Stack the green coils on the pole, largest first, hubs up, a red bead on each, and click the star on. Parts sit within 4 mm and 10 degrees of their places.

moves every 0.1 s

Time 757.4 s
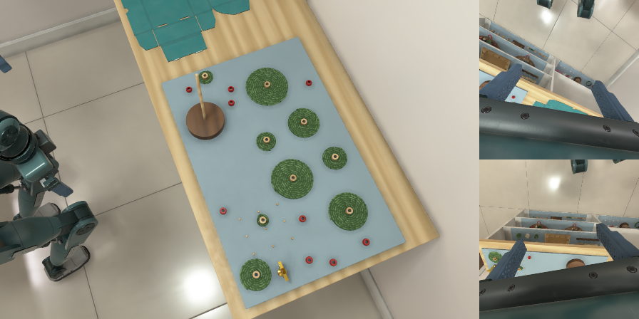C571 R401698314500600501437499577110e367665251 L360694384500600500436500577110e290655406

R500500500500500500460
L496500502
L491500506
L482500512
L474500518
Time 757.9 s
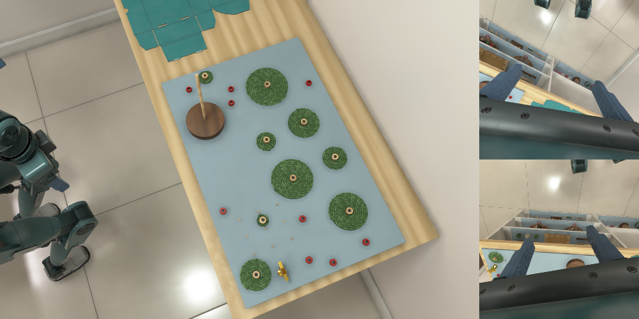C571 R401698314500600501437499577077e367665251 L355694387500600500436500577110e286655409

L466499523e465500519
L460499526e459501520
L458500528e460509527
L457500529e463515531
L458500529e463517527
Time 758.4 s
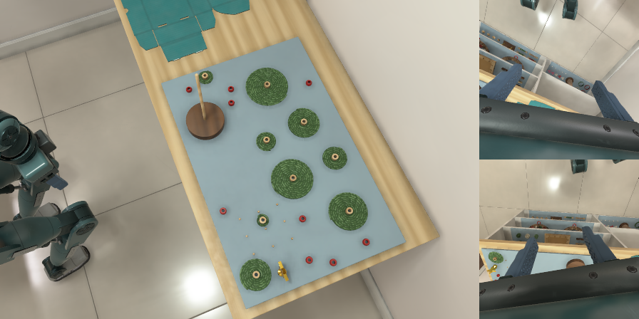C571 R401698314500600501437499577070e367665251 L334694401500600499436501577110e267658422

L458500528e461516521
L460500527e463516517
L464500525e469518516
L471500519e479519517
L480500513e488516513
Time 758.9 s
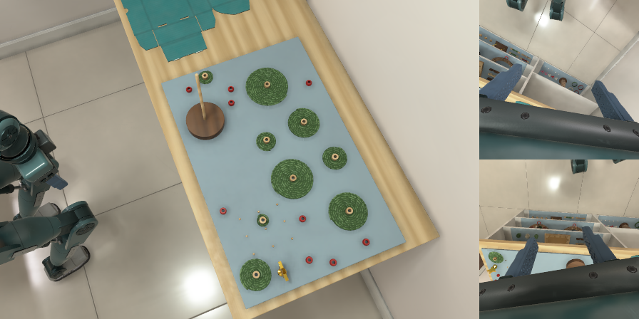C571 R400698314500600501437499577070e367665251 L316694413501600499436501577110e249668432

L489500508e494509507
hold
hold
hold
R499500500500501501500 L500500500
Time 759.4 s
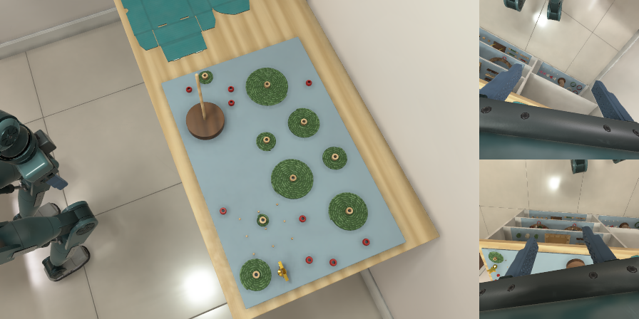C571 R400698314500600501437499577070e367665251 L314694414500600500436500577110e248670434

R497501498501503503500
R494501496502506507500e496500497
R490501494504511511500e492499495
R485499493506516516500e489499493
R482496492508519520500e488501491
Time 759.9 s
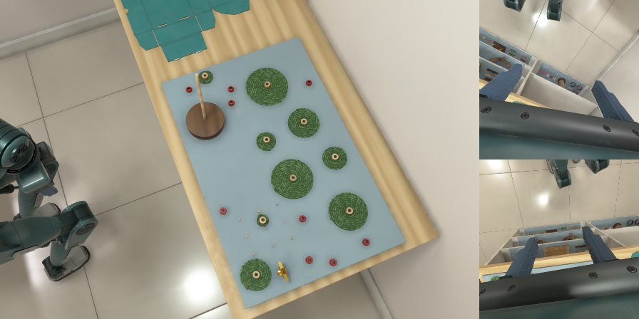C571 R395698312482598510454483587070e364665249 L314694414500600499436500577110e248670434

R481492492510522524500e486502490
R481487492511525527500e484503489
R483481492512526529500e483504488
R486475492514525529500e483505487
R491471491516524530500e482506486
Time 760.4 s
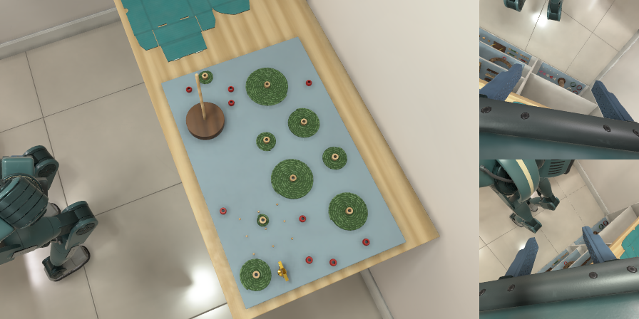C571 R387688307450573546510453587070e356666242 L314694414500600499436500577110e248670434

R495468488517523529500e482507487
R499466485517520528500e483507487
R502467483517517525500e485507489
R504471482516514521500e487507490
R505475483514511517500e489507492
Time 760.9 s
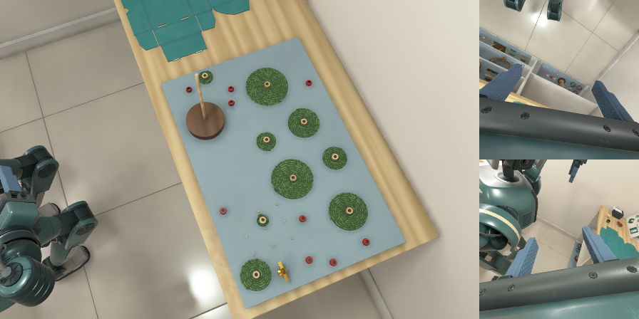C571 R387672298446529579559446560070e347670236 L314694414500600499436500577110e248670434

R504481485511508513500e492505494
R503488489507504509500e495503496
R501494495504502504500
hold
hold
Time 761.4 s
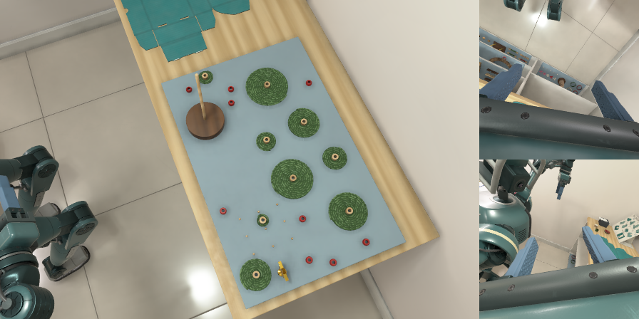C571 R388667294448516584568447551070e345672234 L314694414500600500436500577110e248670434

R500500500
hold
R500501500
R499504498499499502500
R499508496497499505500e502507495
R498514493495499508500e504513490
R497520491493498511500e505519486
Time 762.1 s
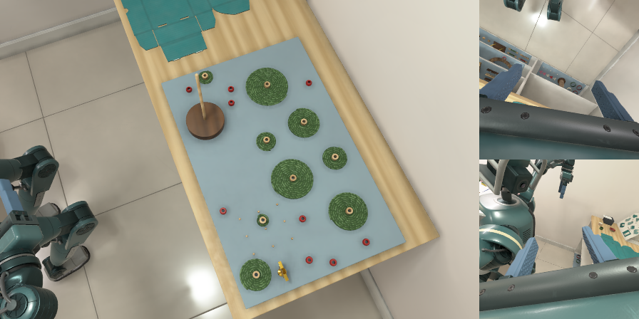C571 R388671293446516583570454554070e345675232 L314694415500600499436500577110e248670434

R495526490491496514500e508524483
R493532491489495517500e510529482
R491537493486493518500e513533482
R489541496482492518500e517538483
R488544500479490518500e522541485
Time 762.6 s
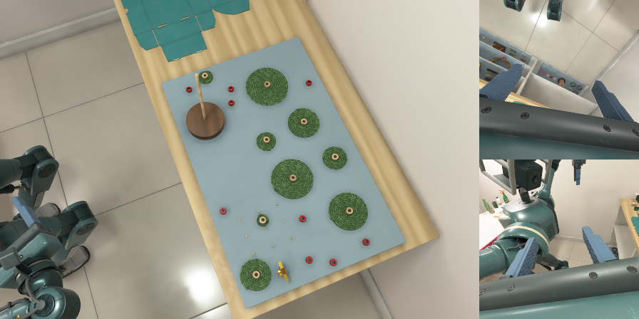C571 R384688289434515573573490568070e351690223 L314694414500600499436500577110e248670434

R486545505476488516500e526543489
R483546509473486513500e532543495
R482546512469486509500e534541500
R482545514467487504500e537538506
R482543516465488498500e540535512
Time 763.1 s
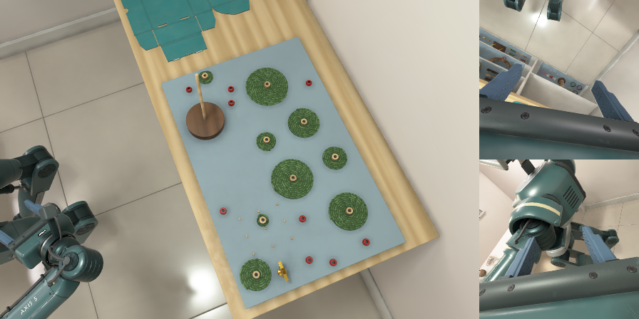C571 R376712294415530544553541574070e368712221 L314694414500600500436500577110e248670434

R483540518464490492500e543528519
R486537519465493486500e543521523
R489534518467496481500
R493531517470500476500
R497527516473503473500e534499531 Le500499500
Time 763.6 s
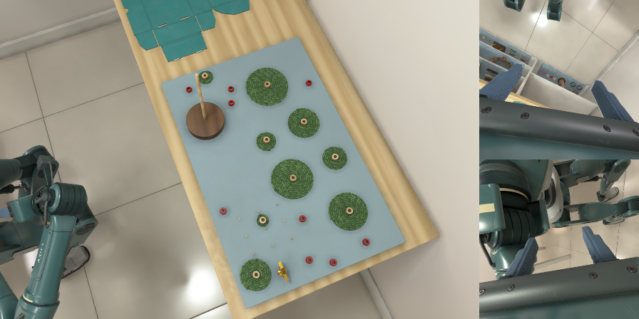C571 R369731304426567505561564546070e389722234 L314694414500600500436500577110e248670434

R501522515478505470500e530492532
R504518515482507468500e526485531
R506514514486509469500e522484530
R507510513491509472500e517483526
R508507511494508475500e513483523
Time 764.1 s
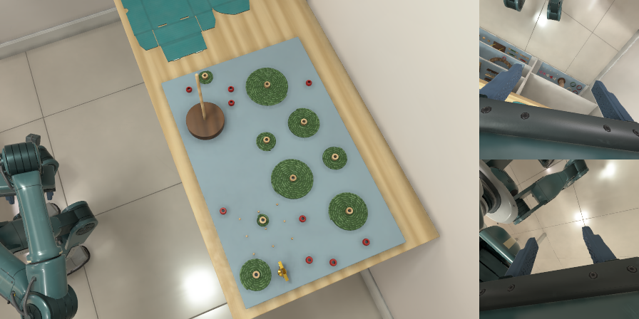C571 R371740311470594486593532519070e402715250 L314694414500600500436500577110e248670434

R508504510497507479500e509485519
R507502508499506483500e505486514
R505501506500505487500
R503500503500503491500
R501500502
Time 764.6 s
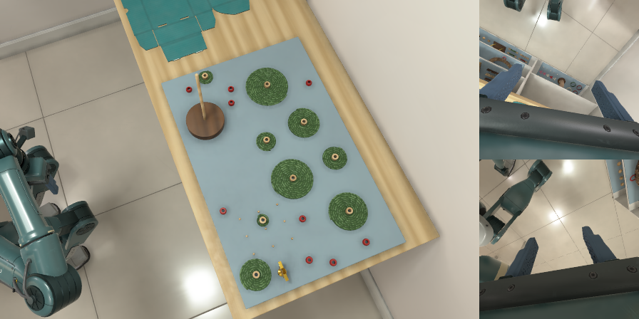C571 R374741315497599485599504509070e405708258 L314694414500600500436500577110e248670434

hold
R500500500500500500500
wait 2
R501500501501501500500
R505497508502505497500
R512493520504511493500
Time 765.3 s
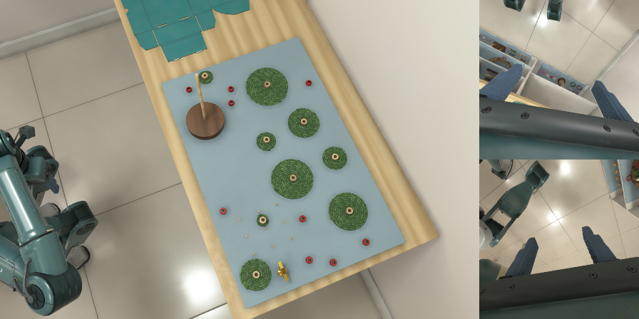C571 R375741316499599486600502506070e405708258 L314694414500600500436500577110e248670434

R521487534508518489500e504483519
R529480546512525486500e503476525
R535472556515531482500e502469531
R538465563519535480500e499466538
R539457566523537478500e494463539
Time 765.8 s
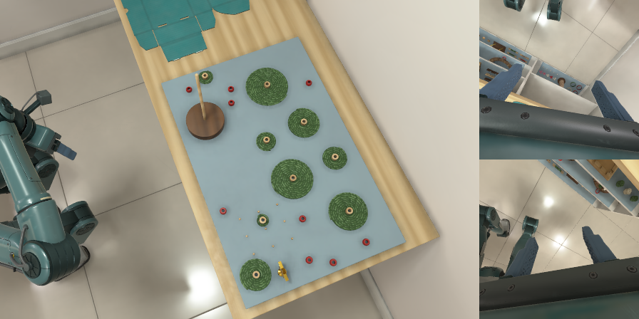C571 R390729341523597503589480458070e407695273 L314694414500600500436500577110e248670434

R538451566527537477500e489462539
R535447562528535477500e485462537
R530446554528531479500e482465533
R524449544527525481500e481470527
R517456534523519484500e482476520
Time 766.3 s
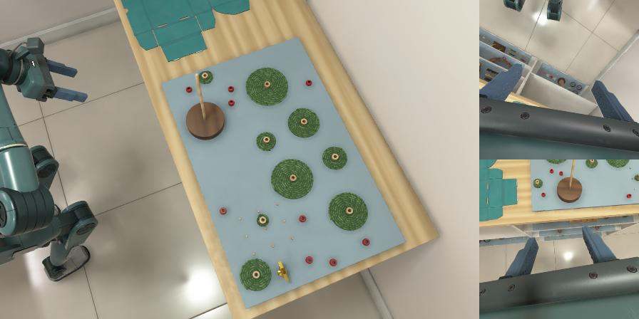C571 R406703370563575519541488409070e399677291 L314694414500600500436500577110e248670434

R511467523517513489500e486484514
R505481512510507493500
R502493504
hold
hold
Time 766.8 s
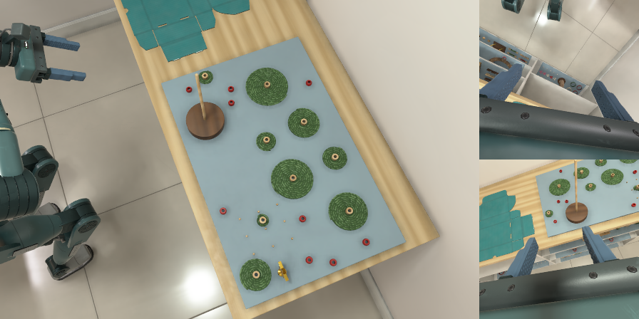C571 R409694376574564521528500404070e395672295 L314694414500600500436500577110e248670434

hold
B504498499
B512493498
B524487496
B535481493
B545475491
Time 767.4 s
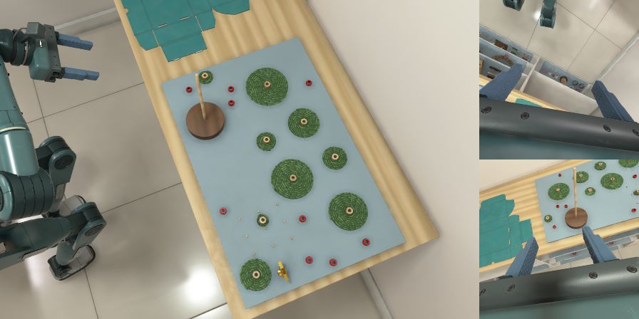C571 R419694376574564521527500404070e404672296 L324694416500600500437500578110e259670436

B552471490
B556469489
B558468489
B557469489
B554470490
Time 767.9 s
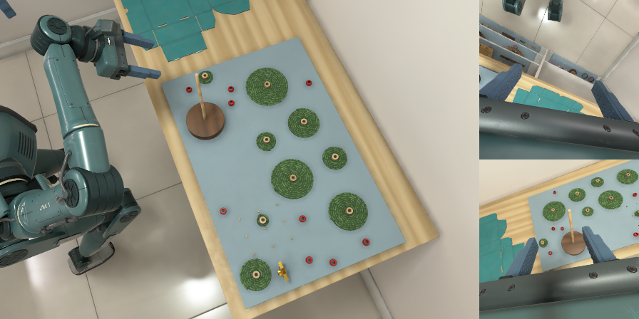C571 R454694377575564518523500403070e436672297 L360694420500600499440500580110e295670443

B548473491
B541477492
R499499500 B531483494
B521489496
hold
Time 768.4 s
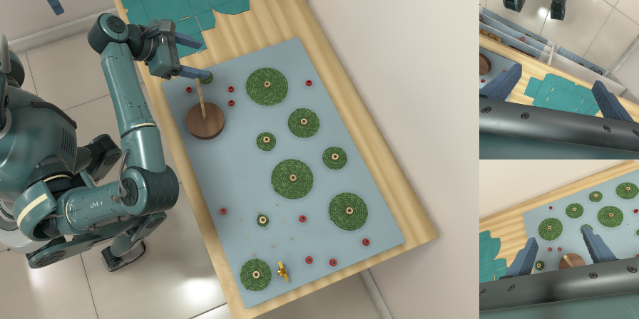C571 R478694377575564516521500402070e457672298 L385694423500600499442500581110e321670447

hold
hold
hold
hold
hold
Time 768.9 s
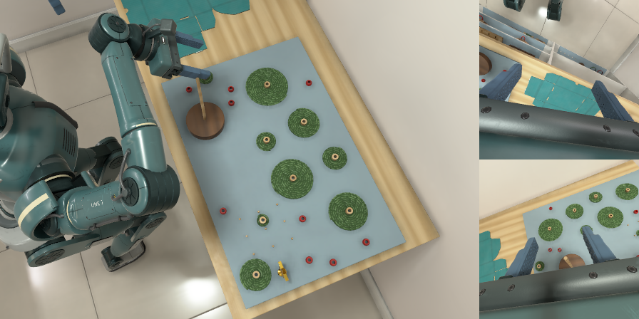C571 R478694377575564516521500402070e457672298 L385694423500600500442500581110e321670447

hold
R507504501500498500464
R516509503500495500500
R529518506500491500500
R539525509500487500500
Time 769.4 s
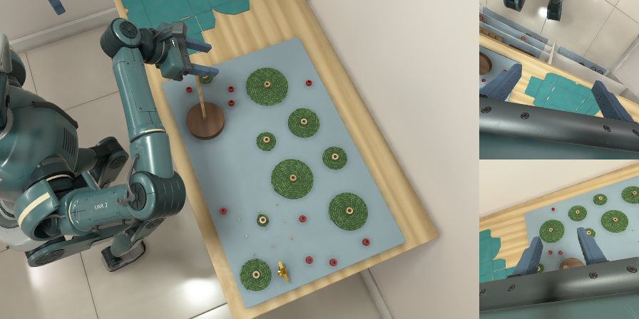C571 R484697378574564521528500404051e460676295 L385694423500600500442500581110e321670447

R544531511500485500500
R543534513501485500500
R540537515501485500500
R537540516500484500500e513527493
R533544518500485500500e511525497
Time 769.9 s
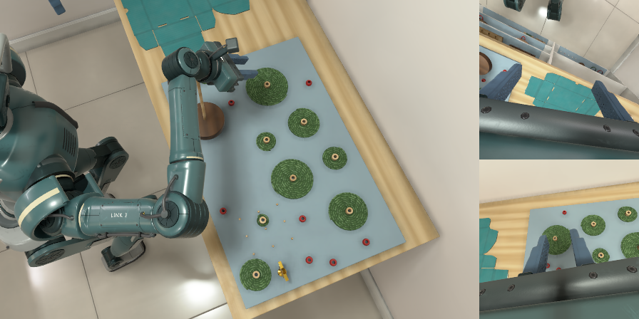C571 R506716385565564540552500415034e469692289 L385694423500600500442500581110e321670447

R528546520500486500500
R523549521500487500500
R519549522501488500500
R514551523501491500500
R509552524500493500500e506520519
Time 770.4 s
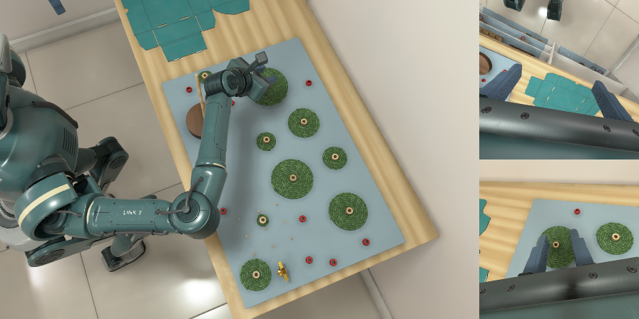C571 R518741396555564553569500428034e474705293 L385694422500600500442500581110e321670447

R503551525500495500500
R500547523
R498537517
R498524511
R499511505
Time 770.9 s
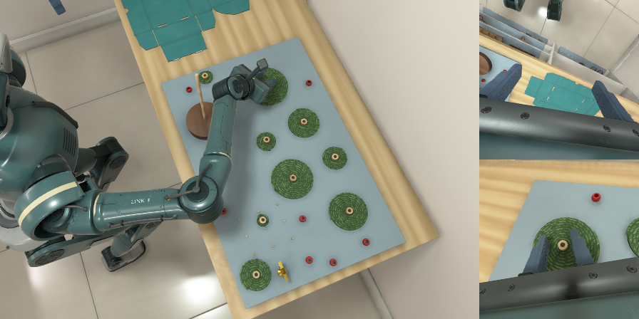C571 R519762406553564555572499431034e476714303 L385694423500600500442500581110e321670447

hold
hold
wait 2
R501506501500499500494
R503513501
R502516500
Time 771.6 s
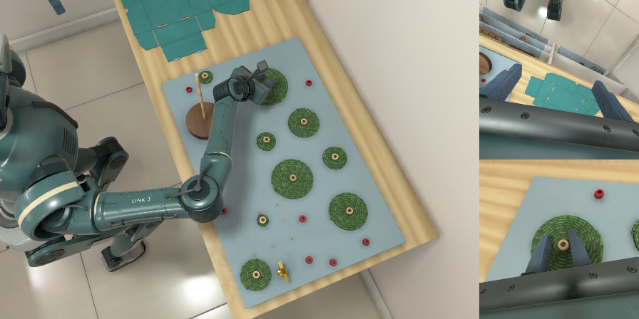C571 R519765407553564556573499432028e476716304 L385694423500600500442500581110e321670447

R501513500501500500500
R500509500
R500505500
hold
hold
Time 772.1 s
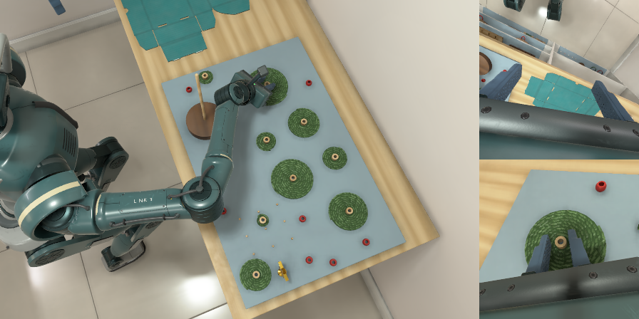C571 R520770407553564556573500432028e476719304 L385694423500600500442500581110e321670447

R500500500500500500472
hold
hold
hold
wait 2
R500493499
